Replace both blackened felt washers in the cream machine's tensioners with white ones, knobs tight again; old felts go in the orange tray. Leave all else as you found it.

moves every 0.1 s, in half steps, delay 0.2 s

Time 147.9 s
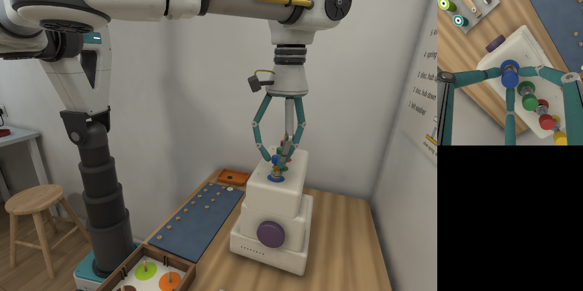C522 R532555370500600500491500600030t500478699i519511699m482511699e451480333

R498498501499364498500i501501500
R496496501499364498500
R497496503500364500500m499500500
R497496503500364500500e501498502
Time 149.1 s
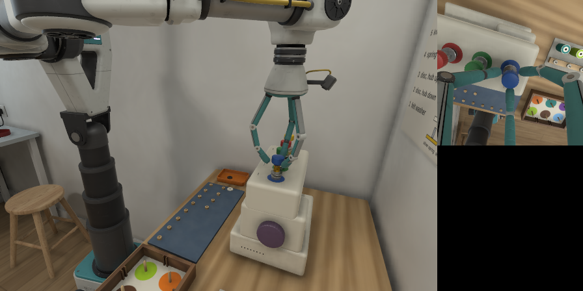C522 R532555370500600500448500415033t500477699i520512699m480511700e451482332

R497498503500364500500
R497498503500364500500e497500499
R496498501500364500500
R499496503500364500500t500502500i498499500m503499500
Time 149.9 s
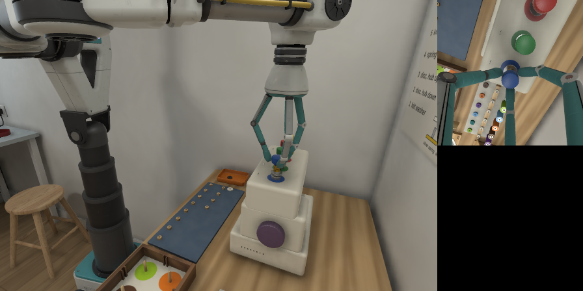C522 R532555369500600500585500447028t500480699i518511699m482510700e451483332

R499498503500532500500t500501499i499500500m502499499
R499498503500588500500t500507498i494496498m508497497
R499498503500622500500t500513496i487493495m514493494
R499496503499634498500t500511497i488495496m512492496
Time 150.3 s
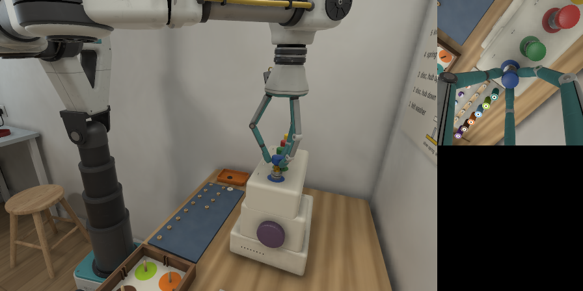C522 R532555369500600500597500477025t500480700i517509699m484508700e451483332

R499496503499636498500t500509497i488496496m511491496e499494498
R499496503499636498500
R499496503500636500500t500510497i486496496m513490495
R499498503500636500500i487496496m512491495
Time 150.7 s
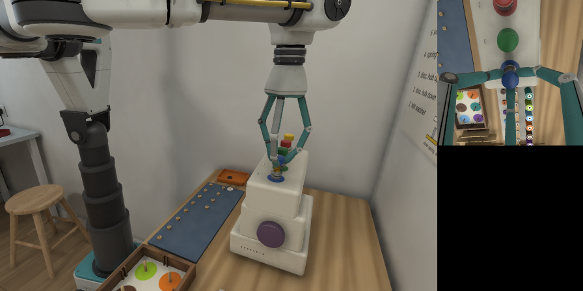C522 R532556370500600500544500410022t500483699i516508699m486509699e451483332

R499496503500636500500t500509498i488497497m511491496
R497496503500636500500
R497496503500636500500
R496498501500636500500
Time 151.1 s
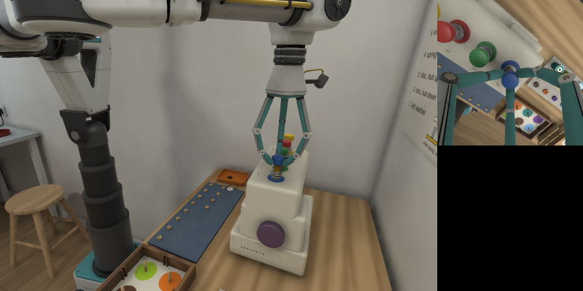C522 R532556370500600500473500404022t500483699i515508699m485509699e451483332

R497498503500636500500
R497498503498636501500
R497496503498638501500
R497496503500638500500
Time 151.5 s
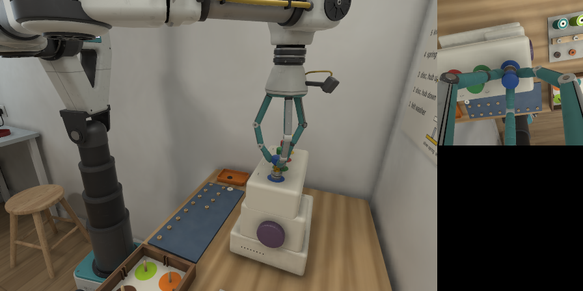C522 R532556369500600500406500465022t500483699i515509699m485509699e451483332

R497498503500636500500
R497498503500636500500
R499498503500636500500
R499496503500636500500
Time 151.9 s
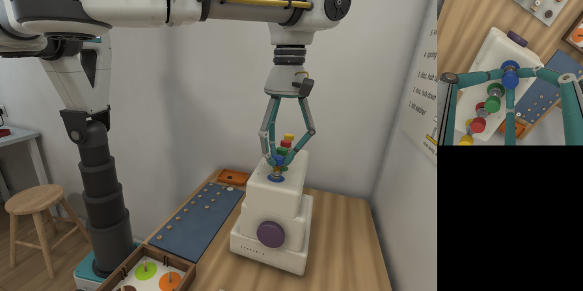C522 R532556369500600500411500546022t500483699i515508699m485509699e451483332

R499496503500636500500
R499498503500636500500
R499498504500636500500
R499498504500636500500
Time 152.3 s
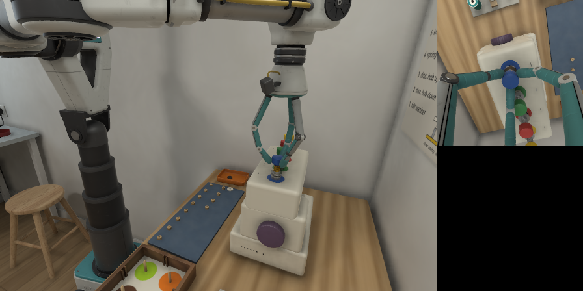C522 R532556369500600500474500597022t500483699i515509699m485509700e451483332

R499496503500636500500t500509497i487496495m512489495
R499496503500630500500t500511496i485495494m514489494
R499496503500590500500t500512496i483494494m516488493
R499496503500546500500t500513496i482494494m517487493
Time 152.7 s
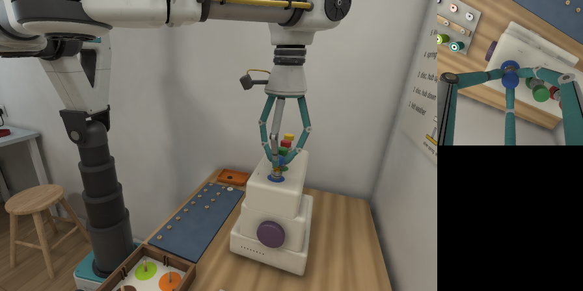C522 R532556369500600500554500584022t500483699i515509699m485509699e451483332

hold
hold
hold
Rt500509497i487496496m513491495
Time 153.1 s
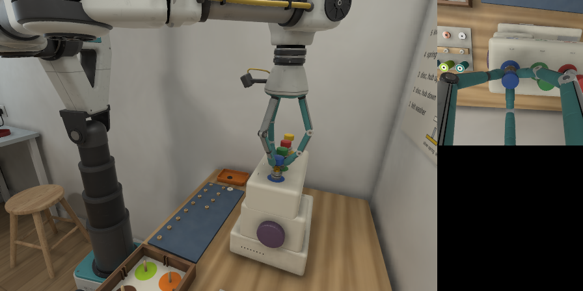C522 R532556369500600500576500564021t500483699i515509699m485509699e451483332

R499496503500492500500t500503499i496498499m504497499
R499496503500456500500t500499500i501500500m499500500
R499498503500416500500t500499500i501501500m499501500
R499498503500386500500t500499500i501501500m499501500
R499498503500376500500t500498500i502501500m498502500
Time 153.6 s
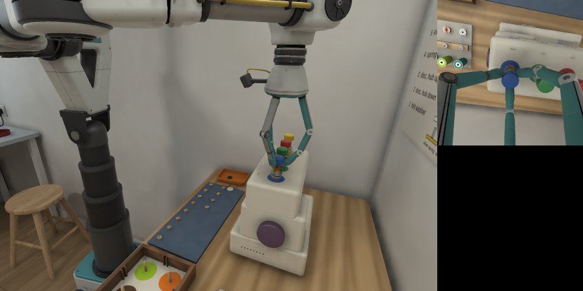C522 R532556370500600500566500575024t500481699i516509699m484509700e451483332

R497498503500374500500t500497500i502501500m498502500
R497498503499372498500t500498500
R497498503499372498500t500499500m499501500
R499498503500372500500t500499500i501500500
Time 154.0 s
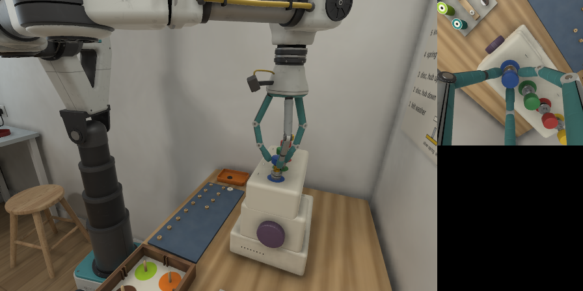C522 R532556370499600500498500600030t500479699i518511699m481511700e451483332

R499498503500372500500
R499498503500372500500
R497496503500374500500
R497496503500374500500
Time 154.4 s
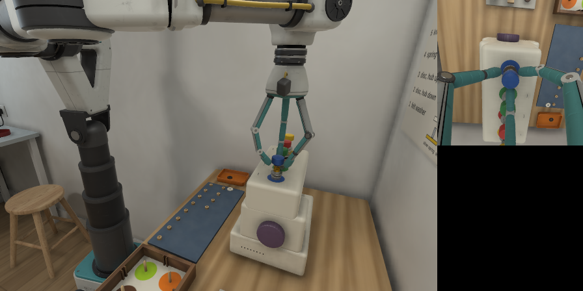C522 R532556369500600500435500576032t500478699i519511699m481511700e451484332

R497496503499372498500
R499498503499372498500
R498498501499372498500
R499498503500372500500
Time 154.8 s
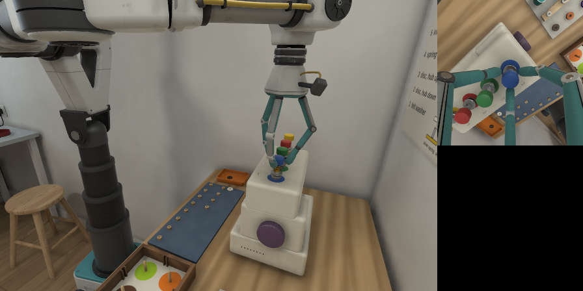C522 R532556370500600500400500498032t500478699i519511699m481511700e451485332

R497498503500372500500
R497496503500374500500
R497496503500374500500
R499496503500372500500e500480500
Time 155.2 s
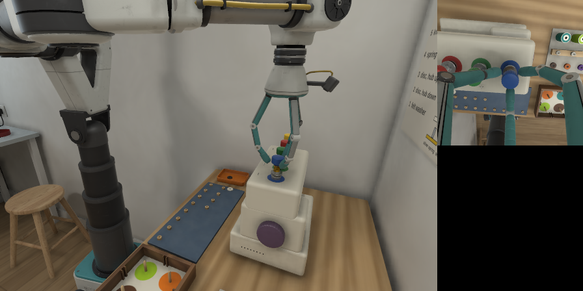C522 R532556370500600500431500428032t500478699i519511699m481511700e451485332

R499498503500372500500
R499496503500372500500
R497498503500372500500
R499498503500372500500
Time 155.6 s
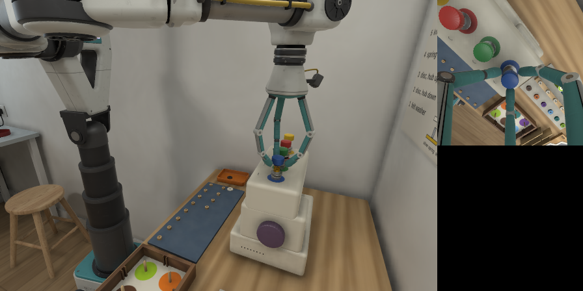C522 R532556369500600500502500400032t500478699i519511699m481511700e451483332

R499498503500374500500
R499496503500374500500t500502500i498499500m503498499
R497496503500372500500t500504500i496498500m505497499
R497498503500380500500t500504500m504497500
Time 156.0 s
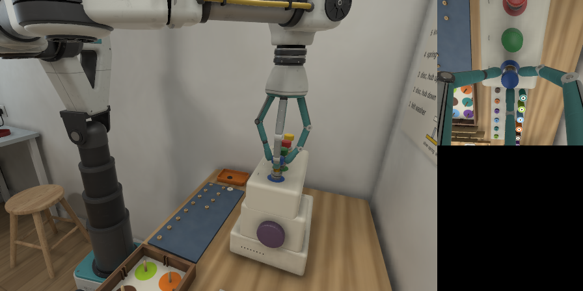C522 R532556369500600500572500430032t500478699i519511699m481511700e451483332

R499498503500416500500t500504500i496498500m499500500
R499498503500464500500t500502499i496497499m504498499e500496500
R499498503500530500500t500508497i489492496m512494496
R496498501500582500500t500513495i484488493m518490493
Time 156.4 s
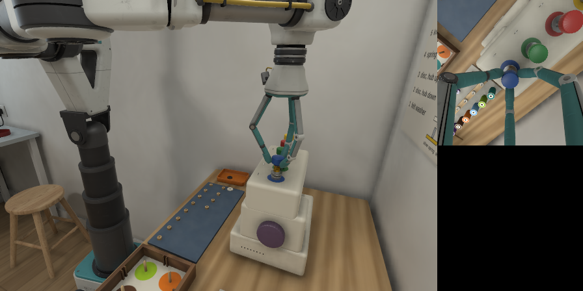C522 R532556370500600500599500487025t500481700i515511700m483509699e451484332

R497498503500614500500t500511497i488491495m513492495
R497496503500624500500t500510497i487492495m510491496
R497496503500628500500
R497496503500628500500
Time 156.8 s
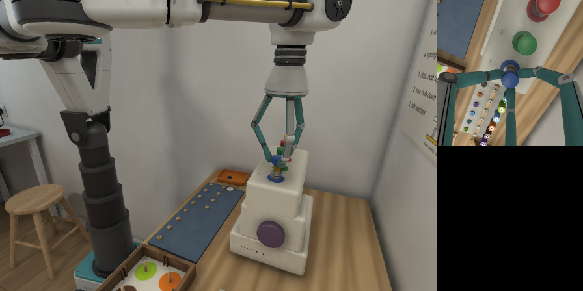C522 R532556369500600500582500443021t500483698i515509699m486509699e451483332

R497496503500628500500
R497496503500628500500
R499496504498628501500m510490496
R499496504498628501500e501494502
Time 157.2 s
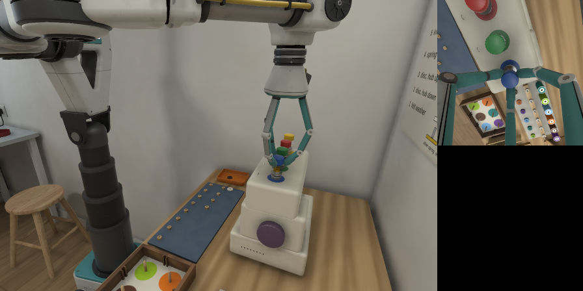C522 R532556369500600501527501404021t500483698i515509699m486509699e451483332

R499496504500628500500
R499496503499628498500
R499498503499628498500t500510497i487491495m511489495
R499496503500626500500i488491495m510489495
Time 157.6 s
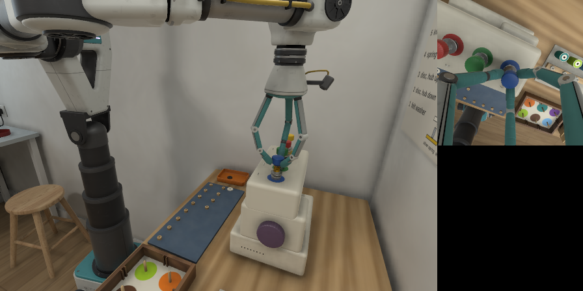C522 R532556369500600500443500418021t500483698i514509699m485509699e451482332

R499496503500628500500
R499496503500628500500t500511496i486490494m512488494
R499496503500628500500t500513496i484489493m515487493e501496502
R499496503500628500500t500515495i482488492m517486492
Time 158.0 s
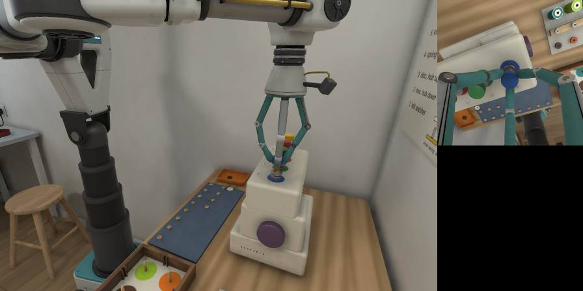C522 R532556369500600500402500482021t500483698i514509699m485508699e451482332

R499496503500628500500
R499496503498628501500
R499496503498628501500m516486493
R499496503500628500500
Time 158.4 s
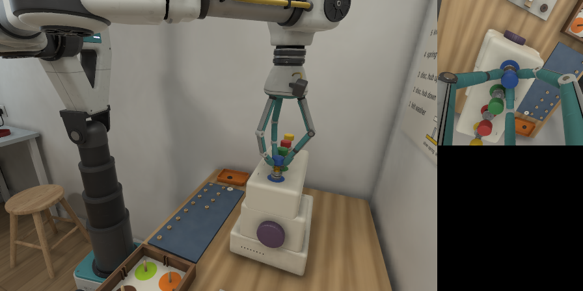C522 R532556370500600500418500557021t500483698i514509699m485508699e451481332

R499496503500628500500e501494502
R498496501500628500500
R498496501500628500500t500512496i486489494m512487494
R498496501500628500500t500510497i489491495m509488495
